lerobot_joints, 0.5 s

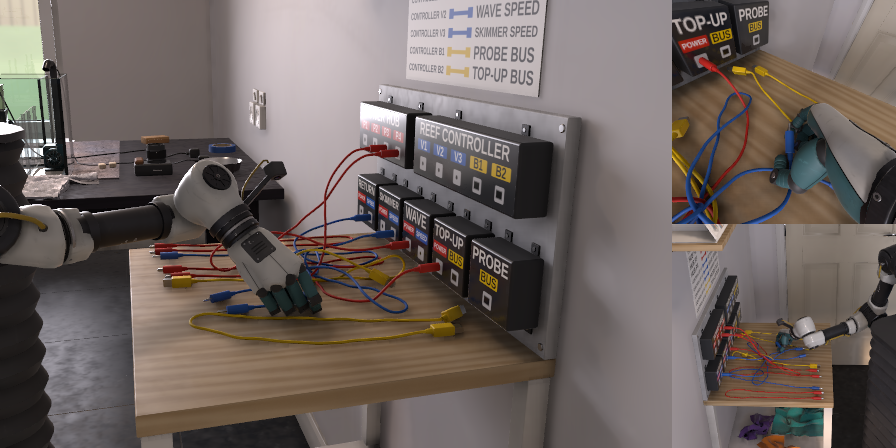R joints -9 24 98 -21 -77 123, 376 -485 0, 47 -11 -88, -24 -97 0, 14, tips 18 26 107, 17 66 108, 7 43 70, -10 41 62, -22 40 57. Torso joints 402. Base. Camera -252 -1156 373, 69 68 -26, 70 -71 1
{"j1.pos": -9.1, "j2.pos": 24.2, "j3.pos": 97.9, "j4.pos": -21.2, "j5.pos": -77.2, "j6.pos": 122.9, "grip.pos": 14, "thumb_x.pos": 17.5, "thumb_y.pos": 26.3, "thumb_z.pos": 107.2, "index_x.pos": 17.3, "index_y.pos": 66.3, "index_z.pos": 107.7, "middle_x.pos": 6.7, "middle_y.pos": 43.4, "middle_z.pos": 70.0, "ring_x.pos": -10.0, "ring_y.pos": 41.1, "ring_z.pos": 61.8, "little_x.pos": -21.8, "little_y.pos": 39.8, "little_z.pos": 57.2, "t1.pos": 402.3, "forward.pos": 0.0, "left.pos": 0.0, "turn_left.pos": 0.0}

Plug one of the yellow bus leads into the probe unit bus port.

{"j1.pos": -9.6, "j2.pos": 24.8, "j3.pos": 100.0, "j4.pos": -20.6, "j5.pos": -79.0, "j6.pos": 122.8, "grip.pos": 14, "thumb_x.pos": 17.3, "thumb_y.pos": 26.1, "thumb_z.pos": 106.3, "index_x.pos": 17.3, "index_y.pos": 67.1, "index_z.pos": 107.8, "middle_x.pos": 5.7, "middle_y.pos": 43.3, "middle_z.pos": 74.9, "ring_x.pos": -9.9, "ring_y.pos": 41.3, "ring_z.pos": 65.2, "little_x.pos": -20.8, "little_y.pos": 38.7, "little_z.pos": 59.8, "t1.pos": 402.3, "forward.pos": 0.0, "left.pos": 0.0, "turn_left.pos": 0.0}
